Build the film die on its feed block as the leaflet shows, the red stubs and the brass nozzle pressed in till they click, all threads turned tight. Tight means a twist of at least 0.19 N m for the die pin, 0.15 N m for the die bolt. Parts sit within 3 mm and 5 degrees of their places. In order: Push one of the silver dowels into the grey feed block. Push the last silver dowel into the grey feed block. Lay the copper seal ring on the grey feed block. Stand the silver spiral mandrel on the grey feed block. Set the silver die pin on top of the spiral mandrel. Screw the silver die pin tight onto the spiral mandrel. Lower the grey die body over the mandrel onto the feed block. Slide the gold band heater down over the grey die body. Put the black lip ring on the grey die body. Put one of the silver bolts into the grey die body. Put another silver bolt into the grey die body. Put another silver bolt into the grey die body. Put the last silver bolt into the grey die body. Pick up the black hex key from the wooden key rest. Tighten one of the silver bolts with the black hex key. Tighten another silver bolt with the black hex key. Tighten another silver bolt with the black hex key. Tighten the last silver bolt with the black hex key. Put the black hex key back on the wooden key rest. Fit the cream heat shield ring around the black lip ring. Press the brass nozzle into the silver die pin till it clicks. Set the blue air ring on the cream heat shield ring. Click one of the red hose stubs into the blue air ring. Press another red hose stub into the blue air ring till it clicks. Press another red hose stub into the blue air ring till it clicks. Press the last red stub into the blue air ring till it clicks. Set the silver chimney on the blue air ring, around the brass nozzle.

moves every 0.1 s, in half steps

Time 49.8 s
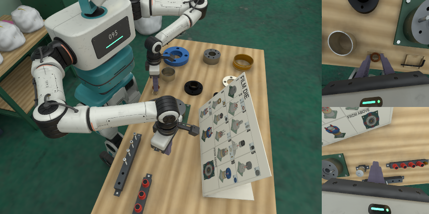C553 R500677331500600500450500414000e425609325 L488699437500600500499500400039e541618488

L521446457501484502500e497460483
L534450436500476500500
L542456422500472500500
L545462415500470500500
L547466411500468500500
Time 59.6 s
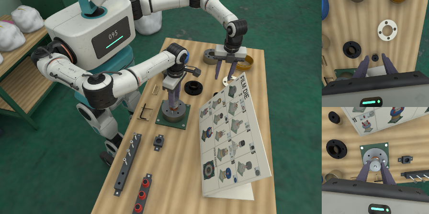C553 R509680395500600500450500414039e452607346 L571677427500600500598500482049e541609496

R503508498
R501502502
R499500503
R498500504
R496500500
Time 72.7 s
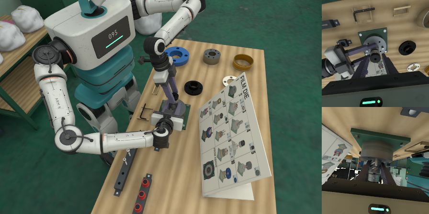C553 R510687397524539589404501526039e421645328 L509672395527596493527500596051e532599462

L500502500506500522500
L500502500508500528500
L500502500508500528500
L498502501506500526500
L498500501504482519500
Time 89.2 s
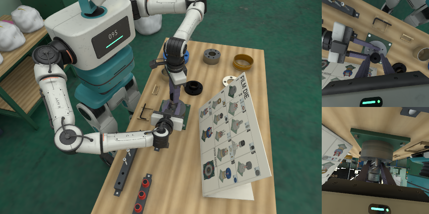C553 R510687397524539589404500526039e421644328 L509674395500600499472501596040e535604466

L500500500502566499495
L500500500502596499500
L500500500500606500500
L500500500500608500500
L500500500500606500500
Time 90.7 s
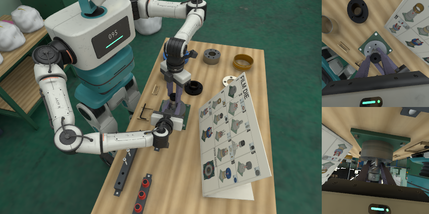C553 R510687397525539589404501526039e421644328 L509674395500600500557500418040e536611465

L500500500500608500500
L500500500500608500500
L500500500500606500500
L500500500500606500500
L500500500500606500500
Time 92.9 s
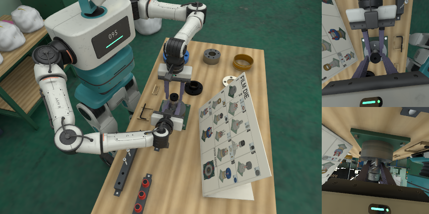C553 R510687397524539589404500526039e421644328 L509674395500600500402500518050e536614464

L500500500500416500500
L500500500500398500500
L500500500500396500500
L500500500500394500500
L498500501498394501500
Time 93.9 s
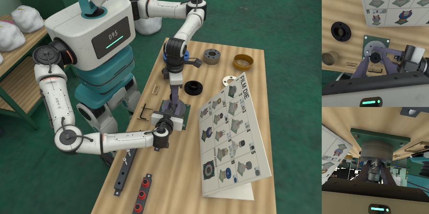C553 R510687397524539589404500526039e421644327 L509674395500600500514500401050e536611465

L500500500500394500500
L500500500498394501500
L500500500498394501500
L500502500500394500500
L500500500500394500500
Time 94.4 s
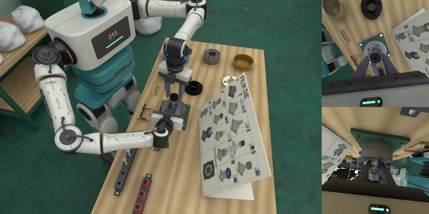C553 R510687397524539589404500526039e421644328 L509674395500600500586500449050e536610465

L500500500500394500500
L500500500500394500500
L500500500500394500500
L500500500500394500500e499484503
L500500500500394500500
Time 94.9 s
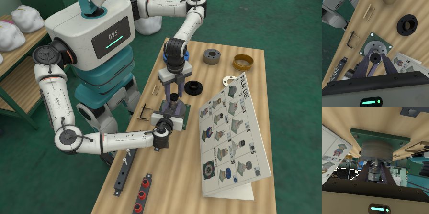C553 R510687397524539589404500526039e421644328 L509674395500600500585500553050e535608465

L500500500500394500500
L500500500500396500500
L500500500500396500500
L500500500500394500500
L500500500500400500500
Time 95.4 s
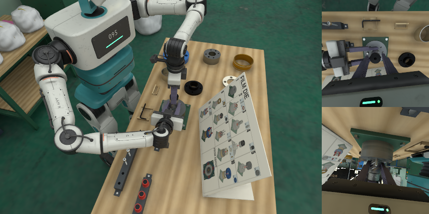C553 R510687397524539589404500526039e421644328 L509674395500600500512500599050e535605465

L500500500500438500500
L500500500500478500500
hold
L500500500500500500486
hold
hold
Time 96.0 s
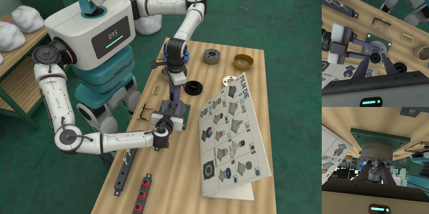C553 R510687397524539589404500526039e421644328 L509674395500600500474500597050e535605465

hold
hold
hold
L500500500500508500495
L500500500500546500500
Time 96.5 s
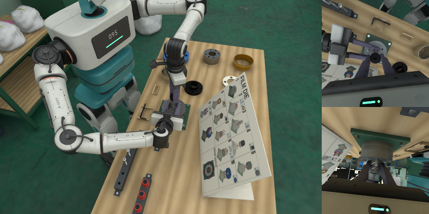C553 R510687397524539589404500526039e421644328 L509674395500600500481500598040e535605465

L500500500500584500500
L500500500500602500500
L500500500500606500500
L500500500500606500500
L500500500500606500500
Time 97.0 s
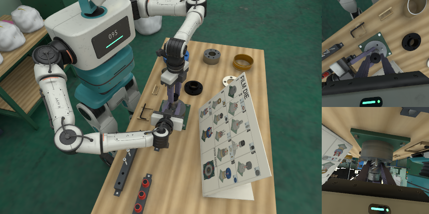C553 R510687397525539589404500526039e421644328 L509674395500600500562500579040e535608465

L500500500500606500500
L500500500500606500500
L500500500500606500500
L500500500500606500500
L500500500500606500500
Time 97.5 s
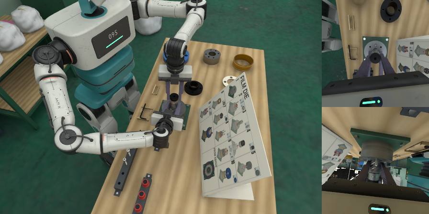C553 R510687397525539589404500527039e421644328 L509674395500600500600500491040e536610465

L500500500500606500500e500502500
L500500500500606500500
L500500500500606500500
L498500501500606500500
L498500501500606500500
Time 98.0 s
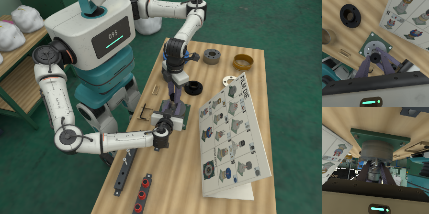C553 R510687397525539589404500526039e421644328 L509674395500600500538500408040e536611465

L500500500500606500500
L500500500500606500500
L500500500500606500500
L498500501500606500500
L498500501500606500500
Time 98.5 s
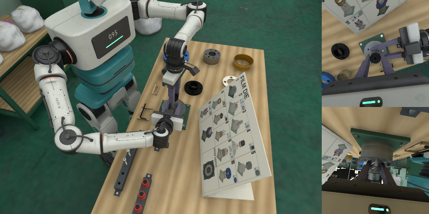C553 R510687397525539589404500526039e421644328 L509674395500600500443500418040e536613465

L498500501500606500500
L500500500500606500500
L500500500500606500500
L500500500500606500500
L498500501500600500500e499494498
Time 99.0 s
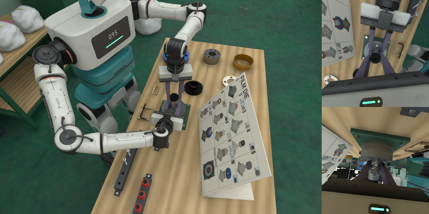C553 R510687397525539589404500526039e421644328 L509674395500600500400500502040e536614465

L498500501500562500500
L500500500500522500500
hold
hold
L500500500500500500511
hold
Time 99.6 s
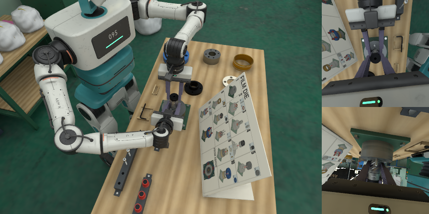C553 R510687397524539589404500526039e421644328 L509674395500600500402500520040e536614465

hold
hold
L500500500500492500500
L500500500500456500500
L500500500500418500500
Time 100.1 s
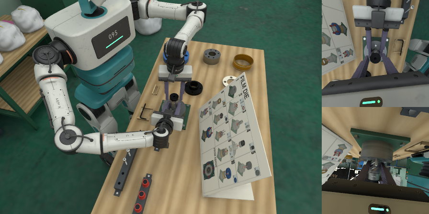C553 R510687397524539589404500526039e421644328 L509674395500600500400500498051e536614465

L500498500500400500500
L500498500500396500500
L500500500500394500500
L500502500500394500500
L498500501500396500500
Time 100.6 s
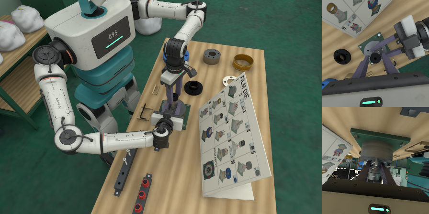C553 R510687397524539589404500526039e421644328 L509674395500600500446500416051e536613465

L498500501501396502500
L500500500501394502500
L502500499500394500500
L500500500499396498500
L500500500500396500500
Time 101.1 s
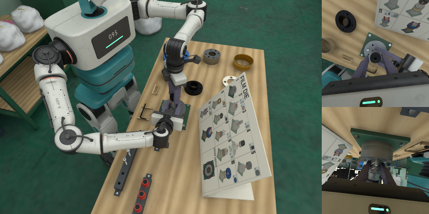C553 R510687397524539589404500526039e421644328 L509674395500600500531500405051e536612465

L500500500500394500500e500486504
L500500500500394500500
L500500500500396500500
L500500500500396500500
L500500500500394500500
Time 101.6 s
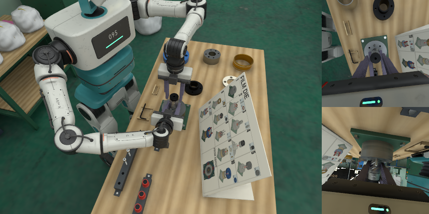C553 R510687397524539589404500526039e421644328 L509674395500600500599500483051e536609465

L500500500500394500500
L500500500500396500500
L500500500499396498500
L500500500499396498500
L500500500500394500500
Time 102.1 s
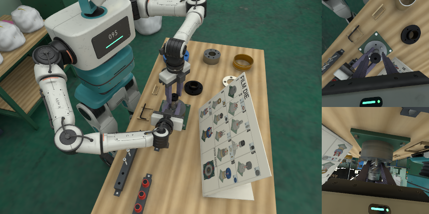C553 R510687397524539589404500526039e421644328 L509674395500600500575500566051e535608465

L500500500500394500500
L500500500500396500500
L500500500500396500500
L500500500500402500500
L500500500500438500500
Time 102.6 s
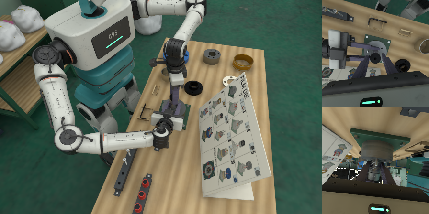C553 R510687397524539589404500526039e421644328 L509674395500600500483500599051e535606465

hold
hold
L500500500500500500460
L500500500500500500460
L500500500500500500460
L500500500500500500460
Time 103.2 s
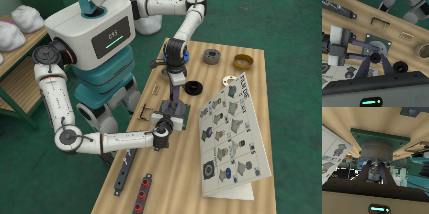C553 R510687397524539589404500526039e421644328 L509674395500600500479500598040e535606465

L500500500500500500490
L500500500500500500490
L500500500500508500490
L500500500500544500500e499496498
L500500500500582500500
L500500500500600500500
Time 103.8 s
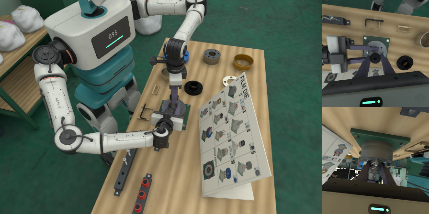C553 R510687397524539589404500526039e421644328 L509674395500600500501500600039e535606465

L500500500500604500500
L500500500500604500500
L500500500500604500500
L500500500500604500500
L500500500500604500500
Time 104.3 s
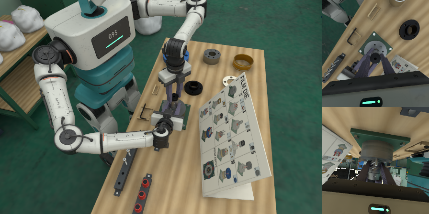C553 R510687397525539589404500527039e421644328 L509674395500600500588500547039e536609465

L500500500500604500500
L500500500500604500500
L500500500500604500500
L500500500500606500500
L500500500500606500500
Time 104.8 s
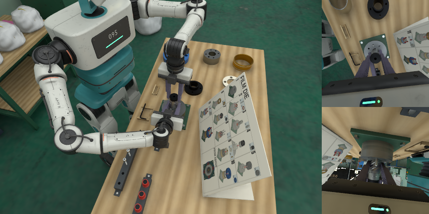C553 R510687397525539589404500527039e421644328 L509675395500600500588500453039e536611465

L500500500500604500500
L500500500500604500500
L498500501500604500500
L498500501500604500500
L498500501500604500500e499498498
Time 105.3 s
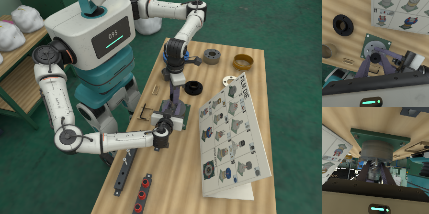C553 R510687397524539589404500526039e421644328 L509675395500600500510500401039e536613465

L500500500500604500500
L500500500500604500500
L500500500500604500500
L498500501500604500500
L498500501500606500500
